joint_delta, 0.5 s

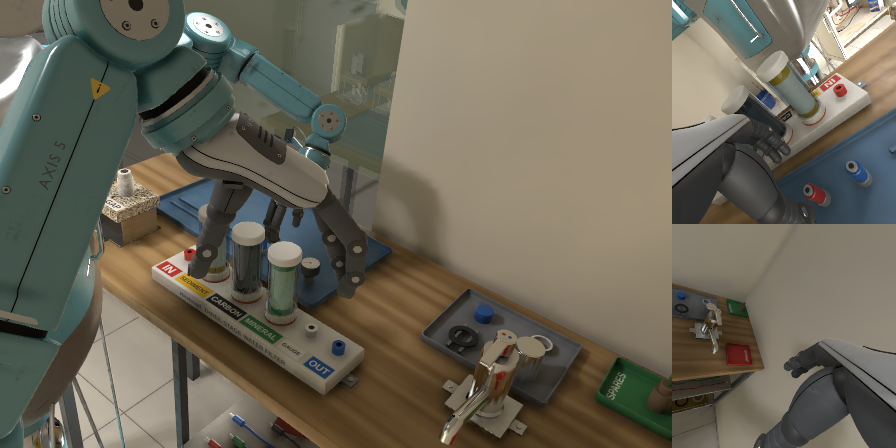R joints 101 57 -42 112 82 -115 47, 418 -302 466, 0 0 -100, 100 -1 0, 96, tips 15 -12 123, 21 106 124, 4 106 125. L joints 95 54 -115 77 134 -77 -112, 427 320 97, -1 -1 -100, 51 86 -1, 64, tips 15 -7 125, 24 -86 125, 6 -86 125. Torso joints 372. Base. Camera 425 -706 771, 8 84 -53, 99 -3 10

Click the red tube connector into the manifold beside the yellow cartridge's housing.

L481487484480507527480501t500500500i500500500m500500500 B500500500
